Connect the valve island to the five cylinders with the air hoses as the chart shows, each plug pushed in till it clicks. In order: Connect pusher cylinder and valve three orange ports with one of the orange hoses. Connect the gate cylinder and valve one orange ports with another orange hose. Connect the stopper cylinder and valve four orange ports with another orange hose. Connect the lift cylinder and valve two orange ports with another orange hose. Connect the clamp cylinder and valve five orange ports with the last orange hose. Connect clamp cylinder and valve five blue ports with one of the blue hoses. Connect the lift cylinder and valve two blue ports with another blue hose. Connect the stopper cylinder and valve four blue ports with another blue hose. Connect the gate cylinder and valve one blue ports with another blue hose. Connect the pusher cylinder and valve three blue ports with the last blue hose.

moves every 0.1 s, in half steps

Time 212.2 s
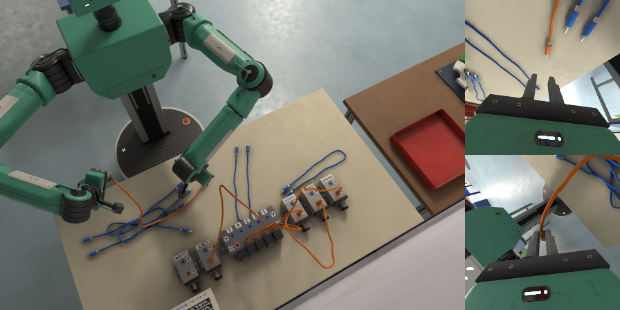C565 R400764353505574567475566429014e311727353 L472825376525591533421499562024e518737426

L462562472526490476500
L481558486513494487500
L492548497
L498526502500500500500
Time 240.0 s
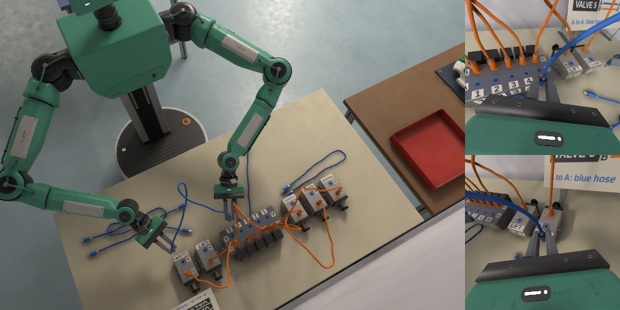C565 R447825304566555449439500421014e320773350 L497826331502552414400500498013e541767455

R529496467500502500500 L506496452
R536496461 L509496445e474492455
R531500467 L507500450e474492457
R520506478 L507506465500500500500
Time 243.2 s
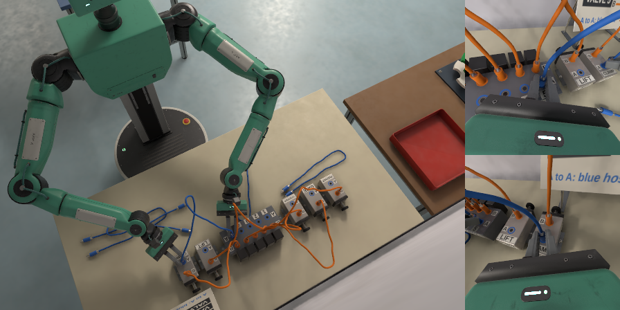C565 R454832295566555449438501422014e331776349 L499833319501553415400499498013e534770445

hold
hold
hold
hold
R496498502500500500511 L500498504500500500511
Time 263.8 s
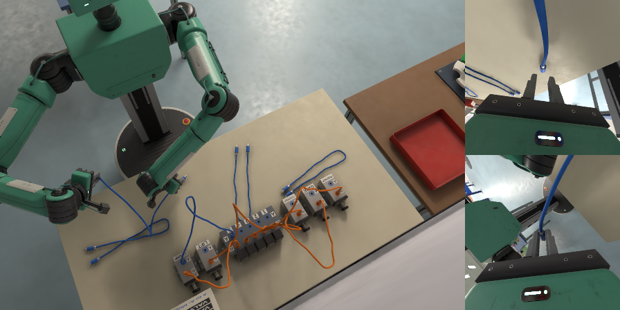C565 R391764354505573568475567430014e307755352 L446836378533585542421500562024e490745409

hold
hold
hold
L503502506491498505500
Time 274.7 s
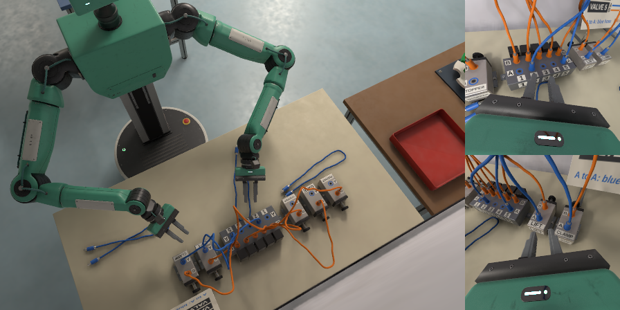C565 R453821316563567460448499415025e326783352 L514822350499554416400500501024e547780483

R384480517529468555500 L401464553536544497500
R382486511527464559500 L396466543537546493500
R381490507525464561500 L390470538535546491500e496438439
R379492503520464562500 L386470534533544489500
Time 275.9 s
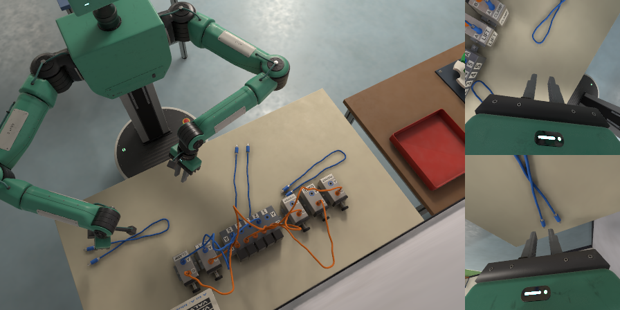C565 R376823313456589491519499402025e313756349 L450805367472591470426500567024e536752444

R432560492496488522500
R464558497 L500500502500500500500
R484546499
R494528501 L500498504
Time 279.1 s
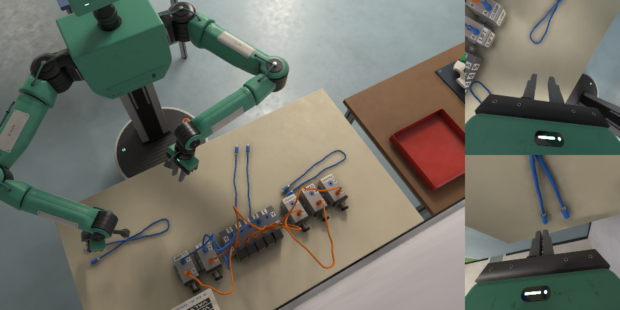C565 R366830315447584491520502402000e310758350 L449805367473591470426500568024e535752443

R533382559528534501500e536410485 Le498504498
R534384565538546502500e545402488
R534388567544552500500e545402494
R534388563548556498500e532430499
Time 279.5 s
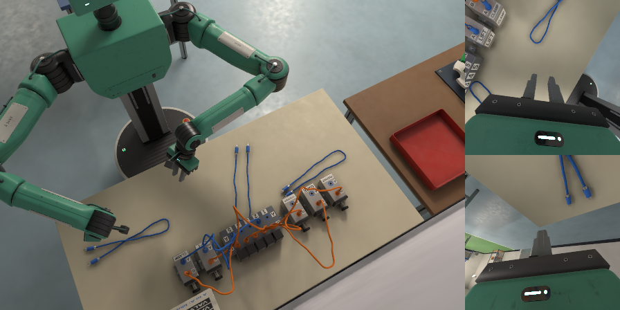C565 R373806328449582527491526404000e317738349 L449805367473591470426500568024e535753443

R533388557549560494500e512458503
R530390549551560493500e505458507
R526388541553560491500e501446512
R529386533553560487500e493448515
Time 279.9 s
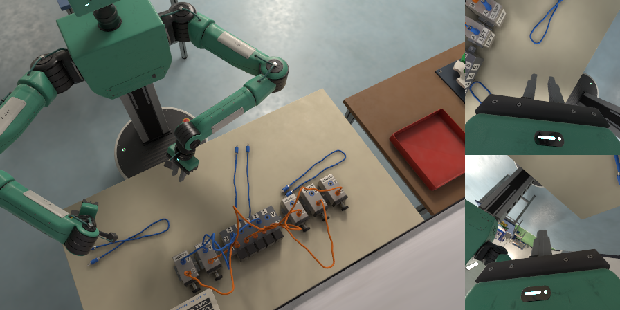C565 R379783338474565571457559431000e317727351 L449805367473591470426500568024e535753443

R528384527552560483500e474470516
R526382521550560479500e454492516
R527382517550558477500
R527378513549558474500e430528522
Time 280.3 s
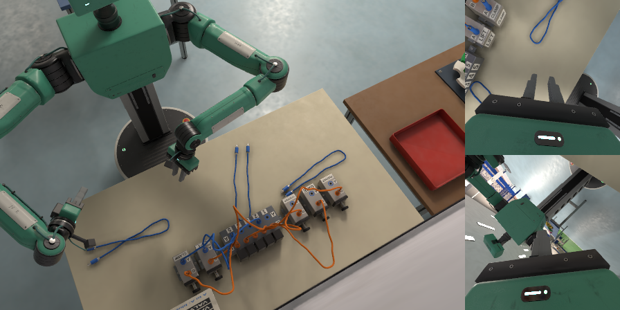C565 R384759342517535592449583478000e307723355 L449805367473591470426500568024e535752444

R527374511547556472500
R529370513545552472500
R533366515541548472500
R535362517534542475500e447502533
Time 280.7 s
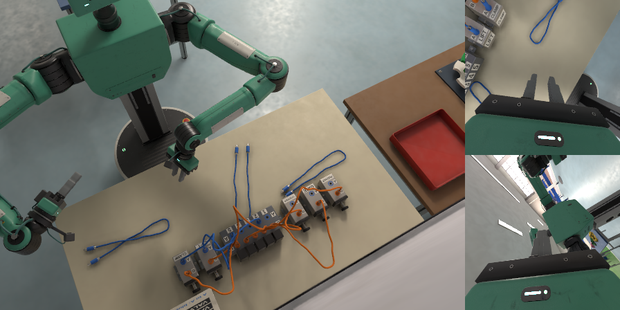C565 R390733345554499584467592522000e291728362 L449805367473591470426500568024e535753444

R532362519526534480500e463490527
R528370521515520489500e484480517
R522384518e505468507
R515408513502502498500e516468499
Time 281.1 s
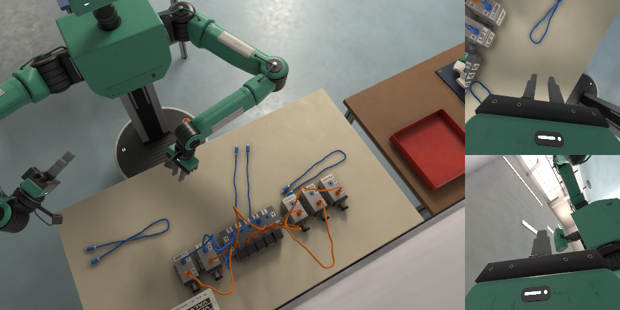C565 R395706348566484574479590538000e287724366 L449805367473591470426500568024e535753444

R509434509
R504466504
R500486504
hold
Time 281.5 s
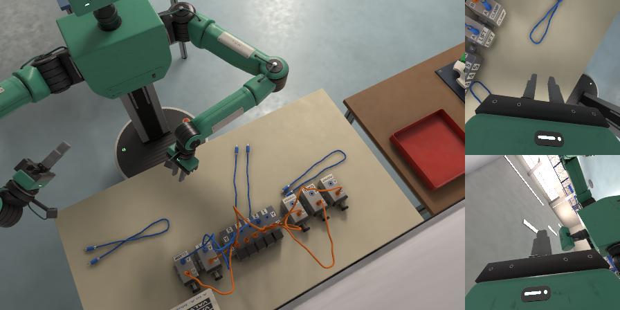C565 R396697349566484574480590538000e288721367 L449805367473591470426500568024e535753443

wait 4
R502498504
hold
hold
R498524498496498502524
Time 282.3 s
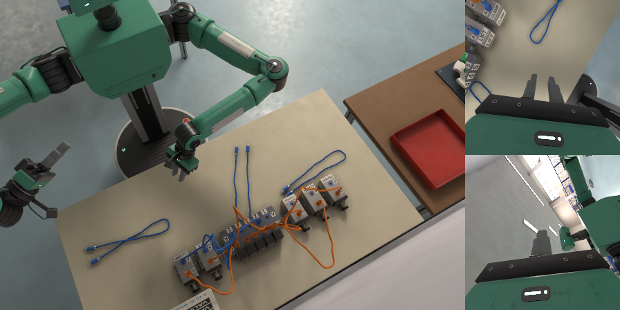C565 R396698349566484574480590538000e288721367 L449805367473591470426500568024e535753444

R491554491490496503500
R484588482481494506500e509514489
R480612478473492508500e513510487
R476626478463486511500
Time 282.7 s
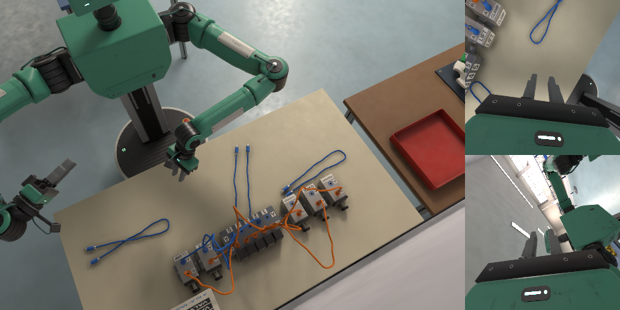C565 R393718344562498578474594523024e289724365 L449805367473591470426500568024e535753443

R474632477455482512500
R474634474449478513500e536504475
R472634473444474515500e540498476
R472630473442468517500e542496478
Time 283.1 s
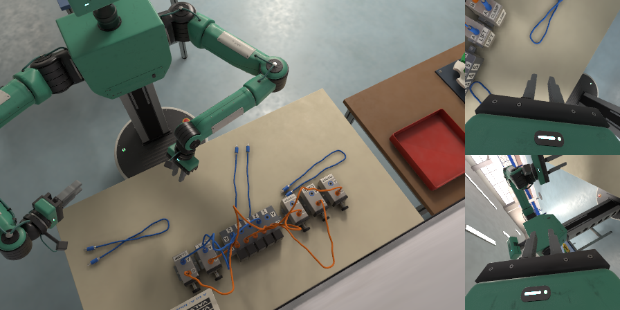C565 R387747338547534581465592482024e294725361 L449805367473591470426500568024e535753444

R470626473442466517500e540496480
R470624473442462519500e538494481
R469620471442460519500e536494483
R469618469442456521500
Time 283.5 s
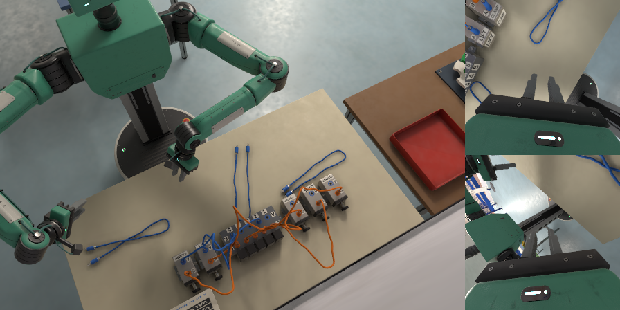C565 R380774331519570569466570437024e301724357 L449805367473591470426500568024e535752444

R471614467444454523500
R471612467447452525500
R471610467449452525500e538496485
R471608465451450528500e536508483
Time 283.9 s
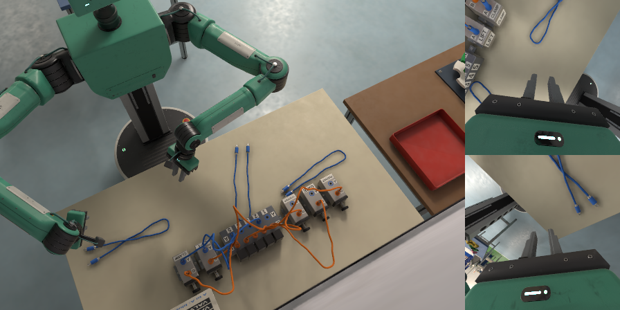C565 R374798323485591538485536408024e307725355 L449805367473591470426500568024e535753444

R471606465453450530500e530530481
R473610465457450532500e530552477
R475608466461452533500e532560477
R481598472467460529500e534558479
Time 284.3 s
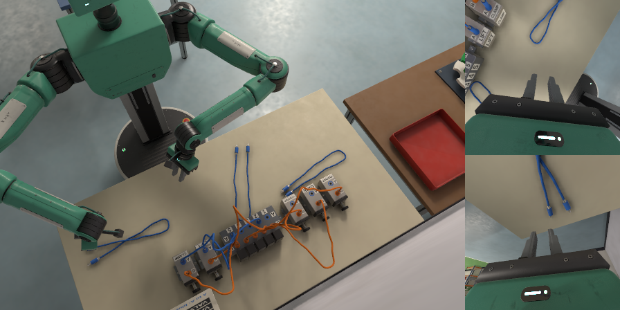C565 R368821315456590500514508401024e313733351 L449805367473591470426500568024e535753444

R484588478474470524500e534548483
R489572489485484515500e523548488
R494552495e511548493
R498528500498500500500e504534496
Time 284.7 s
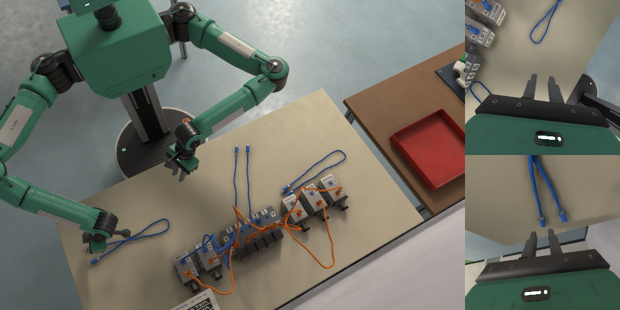C565 R366836312449585488524501403024e317743348 L449805367473591470426500568024e535753443

hold
hold
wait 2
R500498502
R498498500
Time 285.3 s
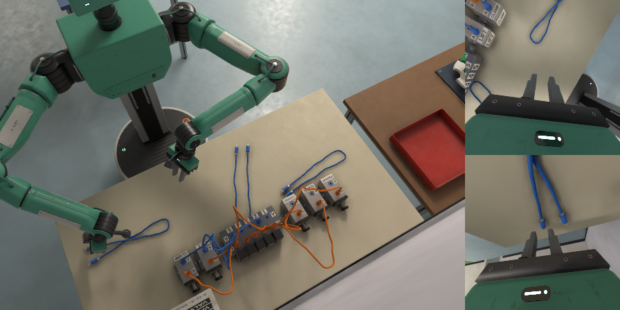C565 R366836312449585487524500403024e317745348 L449805367473591470426500568024e535753444

hold
hold
hold
R498504502
R496512502500500502500
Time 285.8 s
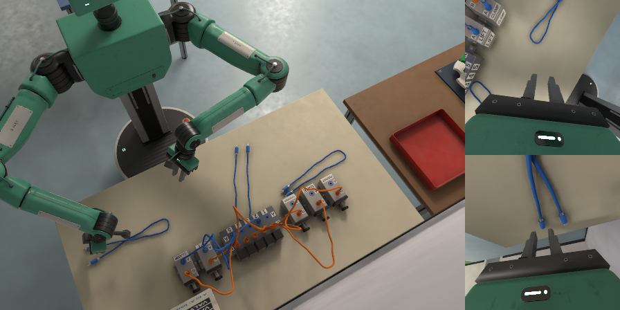C565 R366836312449585487524500403024e317745348 L449805367473591470426500568024e535753444

R492522501498502504500
R492530499498502504500
R494530499
R496526502
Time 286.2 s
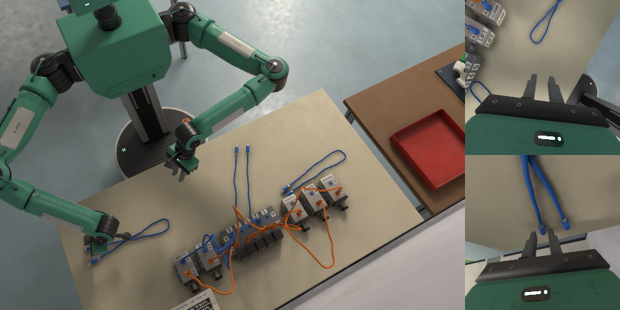C565 R364843311447584487523500403024e318748348 L449805367473591470426500568024e535753444

R498520502500502500500
R500514502
R500508502
hold
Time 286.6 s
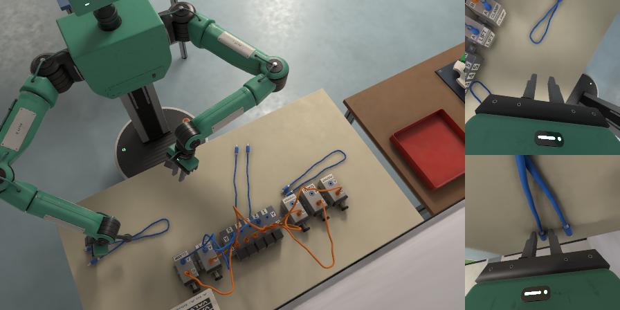C565 R364846311447584488522500402024e319750347 L449805367473591470426500568024e535753443

hold
hold
R500500502500500500476
R500498502
hold
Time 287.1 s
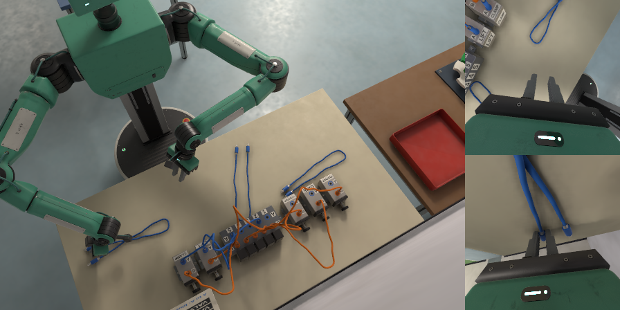C565 R364846311447584487522499402014e320750347 L449805367473591470426500568024e535753444

hold
hold
R500492504
R502472504
R503446508
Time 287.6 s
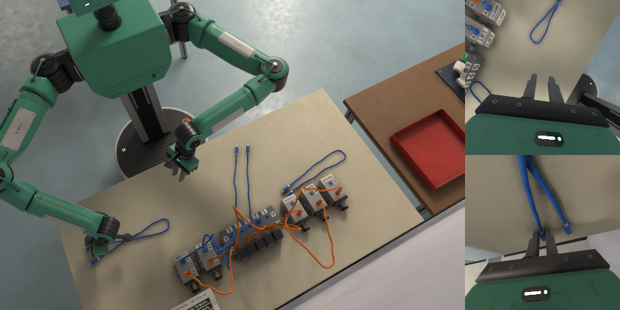C565 R364844311447584488522500403014e319749348 L449805367473591470426500568024e535753444

R510416519502502500500
R519392532506508501500e491450505
R526382549518522502500e506450503
R530382561530536503500
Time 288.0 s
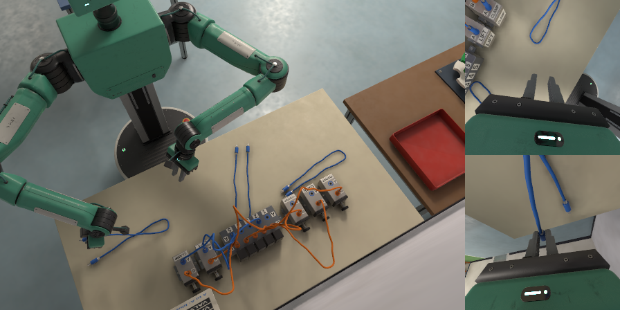C565 R367823317446584496515505401014e316739349 L449805367473591470426500568024e535753444

R534386565538544502500
R534390565544550500500e522470498
R532390563549556496500e520464500
R533390557551558495500e514462503
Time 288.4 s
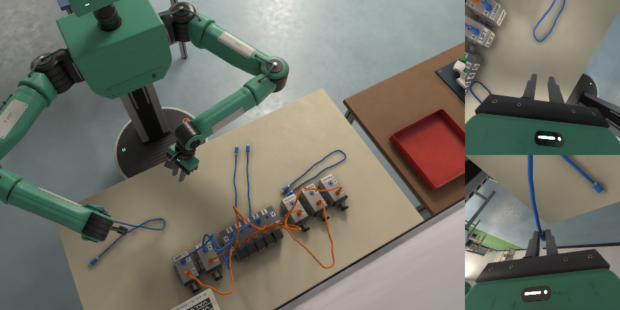C565 R374800331453579539482534408014e318732349 L449805367473591470426500568024e535753443

R530388549551560493500e503466506
R528388541553560491500e495466510
R527388533553560487500e487466513
R528386527552560483500e471482513
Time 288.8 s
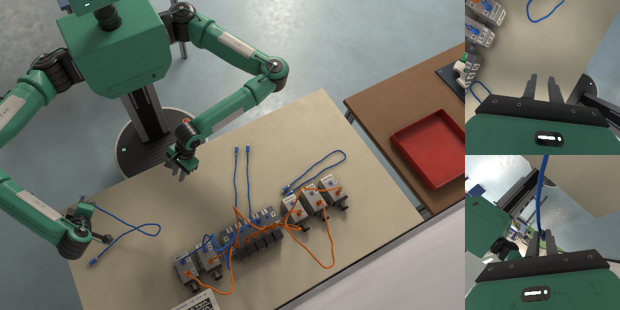C565 R380777339484559579453566442014e316724352 L449805367473591470426500568024e535753443

R528382521550560481500e450506515
R527380517550558477500e440514519
R527378513551558475500e433514524
R527374513549556472500e429514530
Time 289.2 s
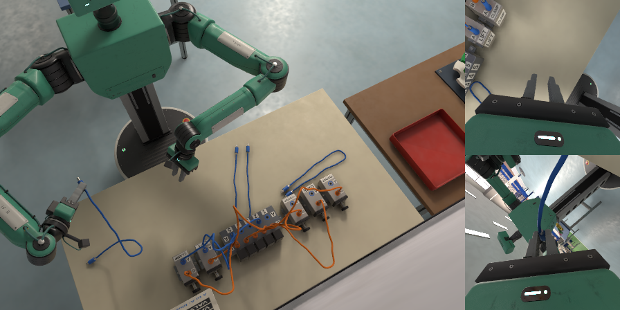C565 R385753343528526593451586490014e303725356 L449805367473591470426500568024e535753444

R529370513543552470500e431512534
R533366515539550471500e434508536
R535362517534542475500e447502533
R534364519526532480500e466494525
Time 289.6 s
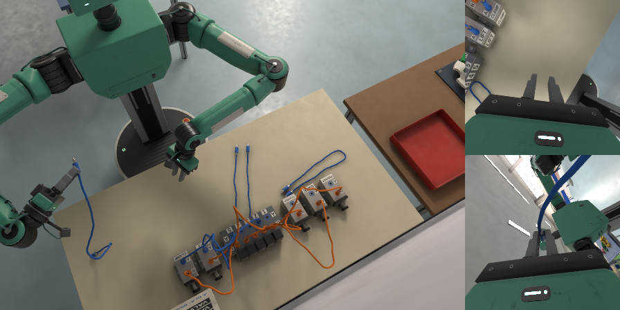C565 R391725346559492580472591530014e288726364 L449805367473591470426500568024e535753444

R530372519515520489500e489480515
R522382518e505468507
R515406513502502498500e514468501
R507436509
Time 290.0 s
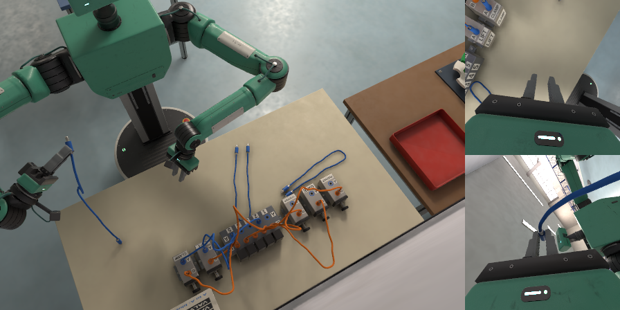C565 R396701349566484574479590538014e287721367 L449805367473591470426500568024e535753444

R502468504
R500486502
hold
hold
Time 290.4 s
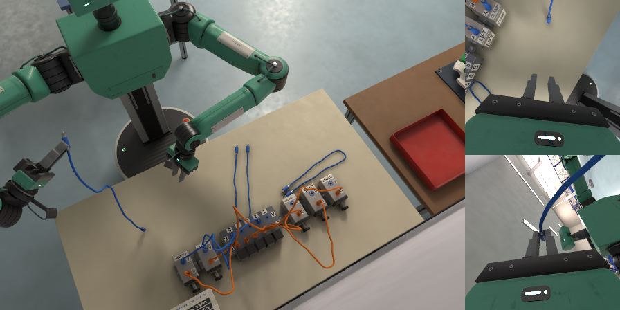C565 R396697349566483574480590538014e288720367 L449805367473591470426500568024e535753443

hold
hold
R503498506
R503500506
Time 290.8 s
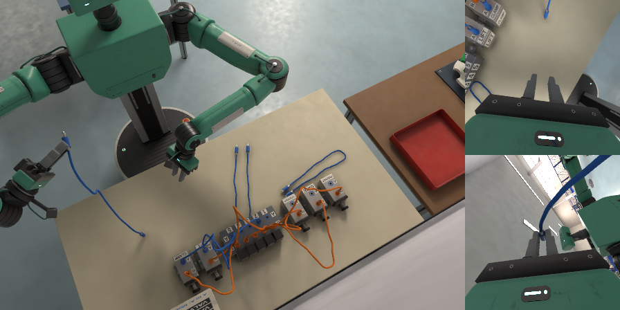C565 R396697349566483574480590538014e288720367 L449805367473591470426500568024e535753444

hold
hold
hold
hold
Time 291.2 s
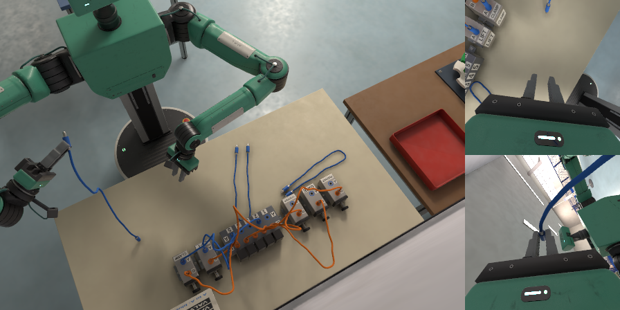C565 R397697349565483574480590538014e288720367 L449805367473591470426500568024e535753444

hold
hold
hold
hold
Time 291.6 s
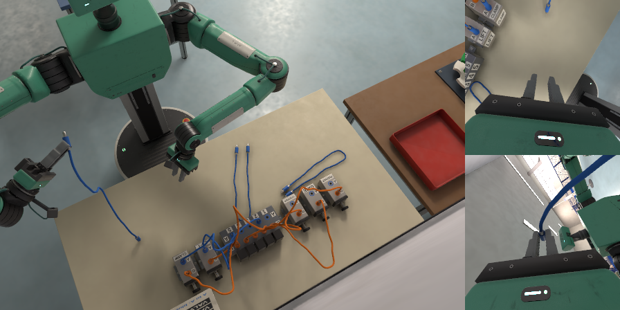C565 R397697349566483574480590538014e288720367 L449805367473591470426500568024e535753444

hold
hold
R502486504 L502498502500500500504
R502470504
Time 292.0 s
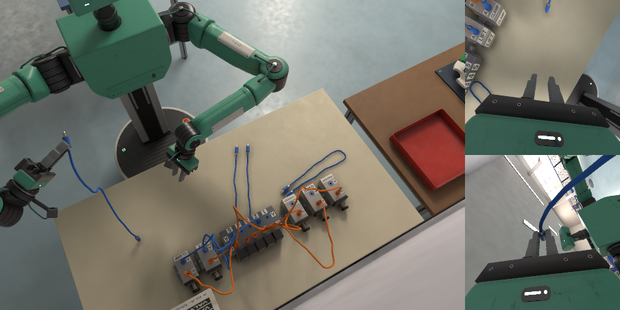C565 R397696349565483574480590538014e288719367 L449805367473591470426500568028e535753444

R502450504
R502434504 L500498504
R502418504e522466500
R502408504e526460500
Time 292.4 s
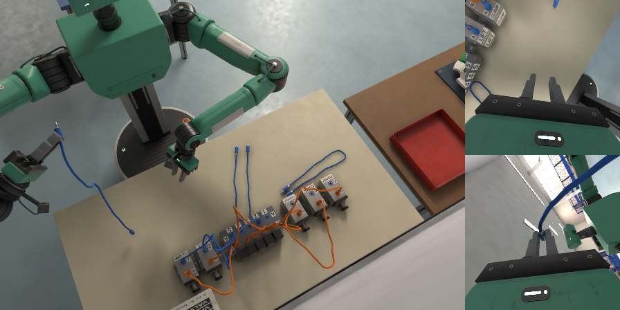C565 R397684349565484574480590538014e290715367 L449805367473592470426500568028e535753443

R502402504e528460501
R502402504e532460499
R502410504e532464499
R503418506e532466499 L504498504
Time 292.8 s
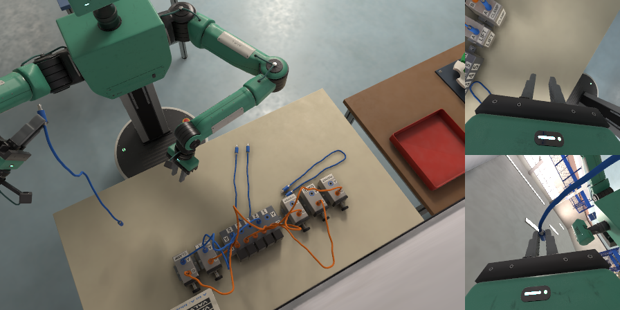C565 R397664349565484574479590538014e296706368 L449805367473592470426500568028e535753443

R513434513e530470499 L520498518
R524452522 L543498534500502500500
R541472538 L571498553500506500500e544496570
R552488547 L592498569500508500500e551498595
